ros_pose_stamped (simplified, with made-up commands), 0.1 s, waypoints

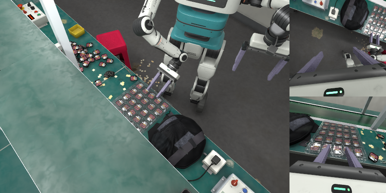R 465 -133 31, 78 -35 -53, -41 -91 0, 64. L 470 277 401, 0 0 -100, 0 -100 0, 128. Camera 1148 64 1086, -51 -19 -84, -35 94 0
right_pose: {position: {x: 0.4649, y: -0.1333, z: 0.0305}, orientation: {x: 0.855, y: -0.183, z: 0.475, w: 0.101}}
right_gripper: {position: 0.0636}
left_pose: {position: {x: 0.4698, y: 0.2767, z: 0.4008}, orientation: {x: 1.000, y: 0.001, z: 0.000, w: 0.000}}
left_gripper: {position: 0.1280}

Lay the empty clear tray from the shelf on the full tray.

right_pose: {position: {x: 0.4650, y: -0.1334, z: 0.0405}, orientation: {x: 0.856, y: -0.182, z: 0.474, w: 0.103}}
left_pose: {position: {x: 0.4698, y: 0.2772, z: 0.4007}, orientation: {x: 1.000, y: 0.001, z: 0.000, w: 0.000}}
